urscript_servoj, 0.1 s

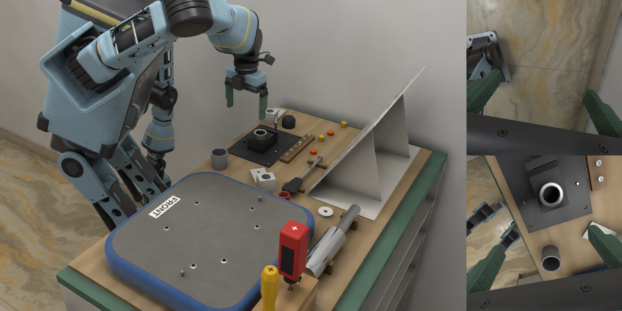R joints 147 15 -125 111 -62 58 17, 415 -59 1002, 0 0 -100, 87 -49 0, 110. L joints 21 10 -118 22 -3 -17 92, -24 279 341, -4 9 -99, 50 87 6, 110. Torso joints 447. Base. Camera 619 -1307 1648, -16 83 -54, 98 19 0
servoj([2.5695, 0.2631, -2.1828, 1.9400, -1.0895, 1.0173, 0.2919]) # right
rq_move(0) # right
servoj([0.3646, 0.1783, -2.0636, 0.3884, -0.0602, -0.2984, 1.5986]) # left
rq_move(0) # left
set_torso([0.447])
set_base([0.000, 0.000, 0.0000])

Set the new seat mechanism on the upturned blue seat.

servoj([2.5726, 0.2644, -2.1827, 1.9460, -1.0917, 1.0142, 0.2964]) # right
servoj([0.3631, 0.1777, -2.0624, 0.3866, -0.0663, -0.2984, 1.6035]) # left
set_base([0.027, 0.000, 0.0733])
